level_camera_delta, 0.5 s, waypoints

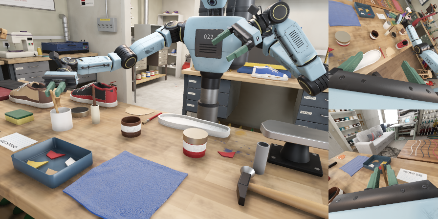R -377 208 728, 10 26 -96, -99 0 -11, 21. L 212 50 819, -81 59 1, -28 -40 87, 110. Camera 359, 1 33 94, 100 -3 0

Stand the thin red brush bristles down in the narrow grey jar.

R499497504500500500519 L496501499499499499460
